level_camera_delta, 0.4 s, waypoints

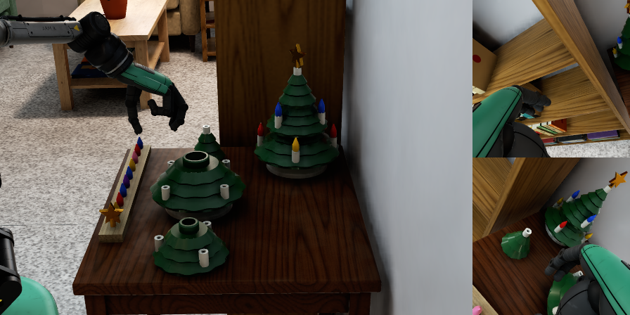R -168 488 1220, 1 100 0, 96 -1 27, 52, tips 15 13 124, 24 80 126, 6 80 125, -10 40 65, -21 39 60. L -219 283 1460, 0 100 0, -93 0 -36, 96, tips 15 12 123, 21 -106 124, 4 -106 125, -13 -107 122, -28 -104 102. Camera 605, -1 42 91, 100 3 0

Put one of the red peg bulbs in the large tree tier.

R444535578500452500500t500500500i500500500m500499500r500500501l500500500 L500500500
